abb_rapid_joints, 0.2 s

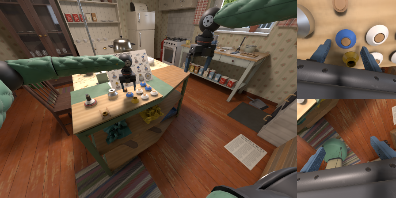R joints -15 126 23 119 123 -78 37, 602 -399 1054, 0 0 -100, 0 -100 0, 110. L joints 98 24 -98 94 -83 84 -111, 792 -22 855, 0 0 -100, 0 -100 0, 72. Torso joints 487. Camera 140 -22 1262, 77 -18 -62, -23 -97 0
T_ROB_R: MoveAbsJ [-14.6,125.9,23.2,119.0,123.0,-77.9,37.4], vmax, fine, tool0;
T_ROB_R: g_MoveTo 110.0;
T_ROB_L: MoveAbsJ [98.4,24.2,-98.4,94.0,-82.8,84.3,-111.1], vmax, fine, tool0;
T_ROB_L: g_MoveTo 72.0;
Set_torso [487.2];

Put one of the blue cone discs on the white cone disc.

T_ROB_L: MoveAbsJ [97.8,24.3,-99.1,94.1,-83.5,83.3,-111.1], vmax, fine, tool0;
